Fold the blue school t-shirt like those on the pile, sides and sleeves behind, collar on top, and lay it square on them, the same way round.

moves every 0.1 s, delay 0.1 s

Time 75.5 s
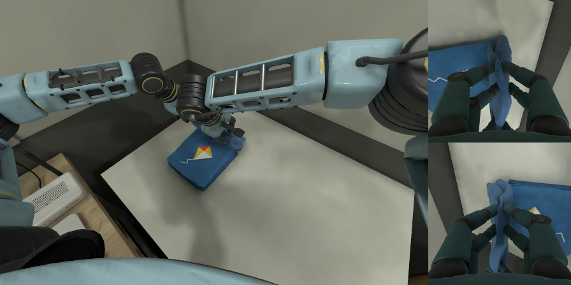C552 R507596335531586540447551432002t517493631i519511631m481511631r481493631e557522284 L480596356531586540553449568002t519508630i519490630m481499630r481517629e397545296 E511552

R487520480503500499500 L487521480502500498500
R487520481503500499500 L487520481503501498500
R487520481503500498500 L487520481
R487520481 L487519481503500498500
R487520482503501498500 L487519482503500498500
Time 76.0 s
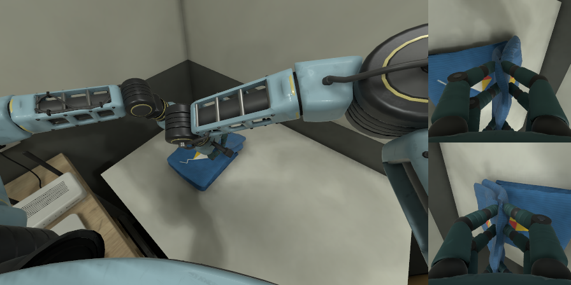C552 R502605328534584543449555434002t517493631i519511631m481511631r481493631e551525285 L474604349534584543552445566002t519508630i519490630m481499630r481517629e390549289 E511552

R488519482503501498500e485518504 L487519482503500498500
R488519482503500498500e488523506 L488519483503500498500
R489518483503500498500e490528507 L489518483503500498500
R489517483503500498500e491528506 L489517483
R489516484e491529505 L489516483502501499500
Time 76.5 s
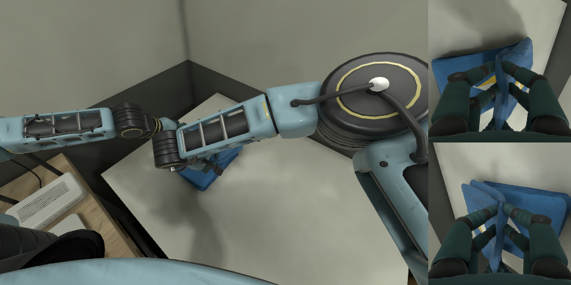C552 R497612321536581546450559436002t517493631i519511631m481511631r481493631e545532286 L469612343536581546550441564002t519508630i519490630m481499630r481517629e384553281 E511552

R489515484502500499500e491528504 L489516484
R489515484e492527503 L489515485501500499500
R490514485e493524502 L490514485
R490513485e493523501 L491513485
R491512485e492521500 L491511486
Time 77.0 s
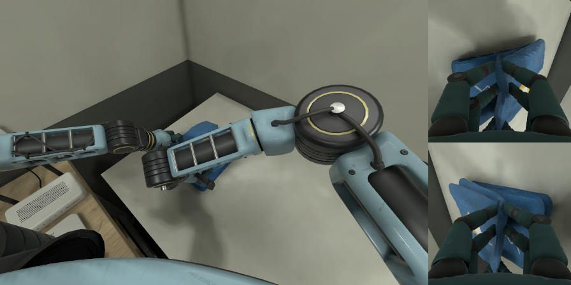C552 R492619315538580547451560437002t517493631i519511631m481511631r481493631e542542288 L465619337537580547549439563002t519508630i519490630m481499630r481517629e381554274 E511552

R491511486e492519499 L491511486
R492509487e494518499 L492510487e495501487
R493508488e494515499 L493508488
R496505491e497511500 L496505491
hold
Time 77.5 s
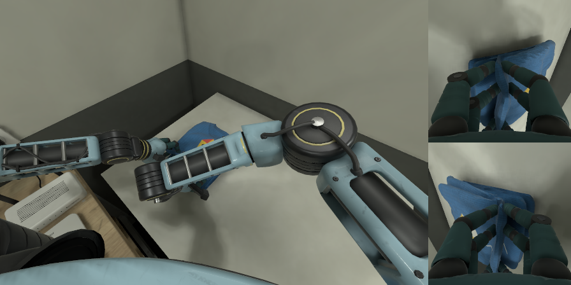C552 R489623311538580547451560437002t517493631i519511631m481511631r481493631e539550288 L461623332538579548549439563002t519508630i519490630m481499630r481517629e379555269 E511552

hold
hold
R500500499
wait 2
R500500498499500502500 L499499498499500502500
R499500497497500503500 L499500497497500503500
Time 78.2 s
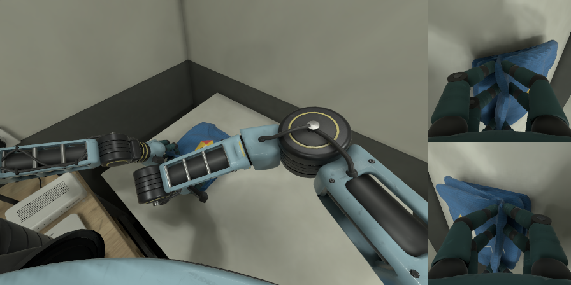C552 R488624310537580547451560437002t517493631i519511631m481511631r481493631e539551288 L461623331537580547549440563002t519508630i519490630m481499630r481517629e378555268 E511552

R499500496495500504500 L498500496496501504500
R499501496495500504500 L498501496495500504500
L499500497496500503500
R499500497
hold
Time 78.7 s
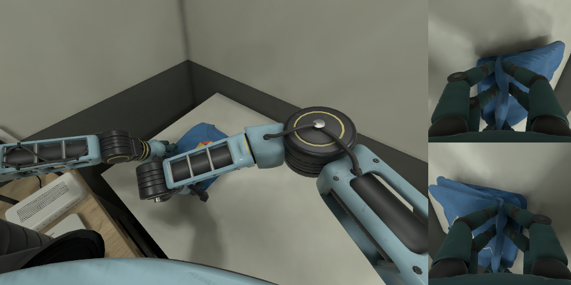C552 R487624309534584543449555434002t517493631i519511631m481511631r481493631e541552288 L460624330534584543551445566002t519508630i519490630m481499630r481517629e379555269 E511552

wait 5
L500500499
hold
hold
hold
R501499499499501501500t502529481 L501499499500500501500i500538472
R501499499498500502500t502521486i500467478m500469479r500530478 L501499499498500502500t499481489i500531480m500527479r500471485
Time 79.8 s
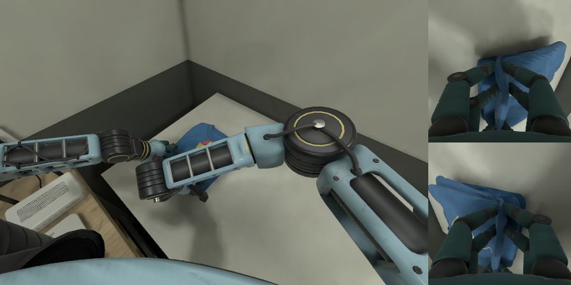C552 R487624309533584543449554434002t517493631i519511631m481511631r481493631e541552289 L460624330534584542551446567002t519508630i519489630m481499630r481517629e379555269 E511552

R501499499496500503500t502501496i500490493m500491494r500507494 L501499499496500503500t499500497i500508494m500502495r500490496
R501499498495500505500t502482500i500513500m500513500r500483500 L501499499495500504500t499517501i500486500m500478501r500508501
R500498497493500506500t501478500i500519500m500519500r500478500 L499498498494500506500t499521501i500481501m500472501r500512502
R498497496492500506500t500478501i500522501m500521501r500476501 L498497497493500506500t500521502i500478502m500472501r500515503
R497496495491500507500t500489500i500513500m500513500r500486500 L497495495491500507500t500510501i500487501m500484500r500510502
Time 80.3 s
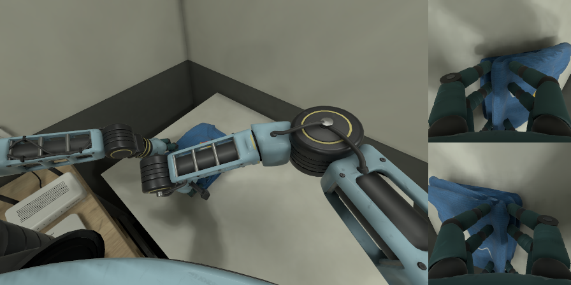C552 R487624308529588537446547430030t519476631i519522631m481522631r481478631e544552289 L459624330529588537554453570030t519524631i519478631m481479631r481523630e380555272 E511552

R495495493491500507500t500498500i500504500m500504500r500496500 L496494493491500507500t500502500i500496500m500495500r500504500
R494492492491500508500 L495491491490500508500m500501500r500500499
R493489490491500508500 L494488489490501508500r500499500
R493484490491500507500 L493484490491500507500t500499500
R494481491491500506500 L494481491492500506500
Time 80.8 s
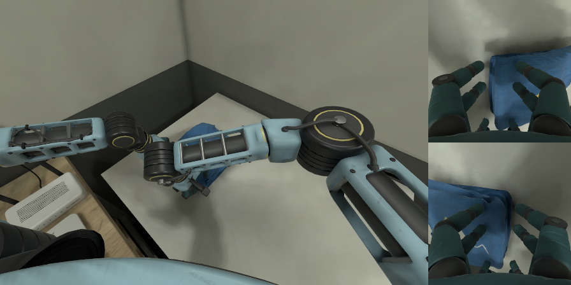C552 R484621306520595526442532425043t519470631i519529631m481529631r481470631e548553290 L457621327520595525558468575043t519529631i519471631m481470631r481529631e381554275 E511552

R495477492492500506500 L495477492492500506500
R498475494493500505500 L497475494493500506500
R507478493495501504500 L497477499495499504500
R516482491497501503500 L497482502496497502500
R525485489498501502500 L496484505498495500500
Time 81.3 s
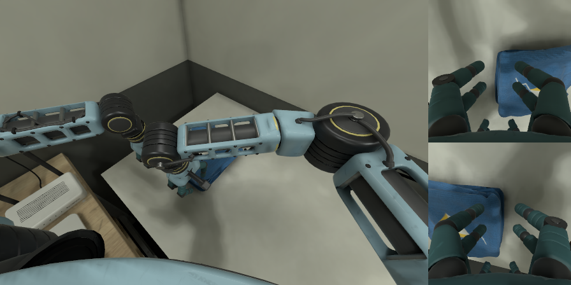C552 R484613303513598516440521423043t519471631i519529631m481529631r481471631e552551291 L455613325513598517559479578042t519529631i519471631m481471631r481529631e382552277 E511552

R530485487498501502500 L495485507499494499500
R534484486 L495484509499494499500
R537483484498501501500 L494483510499493499500
R539483484498501501500 L494482511499493499500
R541482483497501501500 L493482511499492499500
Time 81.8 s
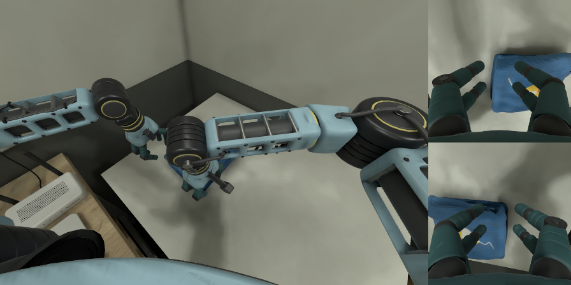C552 R496606298510599514438517423043t519471631i519529631m481529631r481471631e565549291 L452606329513598515553480583042t519529631i519471631m481471631r481529631e382550277 E511552

R542482483497501501500 L493482511499492499500
R542482483 L493481511499492499500
R541482482498501501500 L494482511499492499500
R540482483497501501500 L494482511499492499500
R538483484 L494483510499493499500
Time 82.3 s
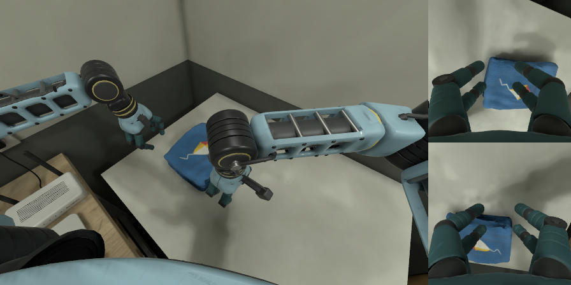C552 R512599291508599511437513424043t519471631i519529631m481529631r481471631e582546287 L449599334513598515543481588042t519529631i519471631m481471631r481529631e382549277 E511552

R536485485497501500500 L494484509499493499500e502494502
R532486486498501500500 L495485508500494499500e502492502
R528488488498501500500 L496487507500494499500e502494503
R520491491 L497491505
L499495502
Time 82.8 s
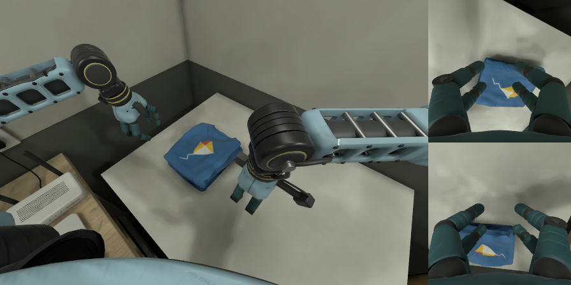C552 R524594286507599508436510424043t519471631i519529631m481529631r481471631e596545280 L447594338513598515534481592042t519529631i519471631m481471631r481529631e382547278 E511552

hold
hold
hold
hold
R501505505
R501511513500500501500
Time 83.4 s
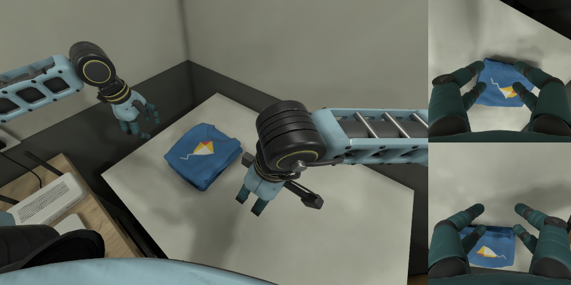C552 R526593285507599507436510424043t519471631i519529631m481529631r481471631e598545278 L446593338513598516533481592042t519529631i519471631m481471631r481529631e383547278 E511552

R501518521499500501500
R502522526499500502500
R502526529499500502500
R503528532499500502500
R503530534499500502500
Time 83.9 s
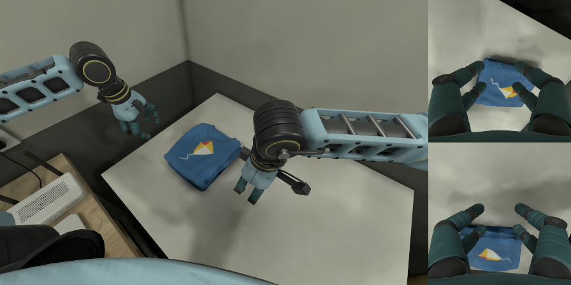C552 R526600293505600506436508424043t519471631i519529631m481529631r481471631e599549278 L446593338513598516533481592042t519529631i519471631m481471631r481529631e383547278 E511552

R504531536499500502500
R504532536498500502500
R505532536
R506531535499500502500
R507531533499500502500
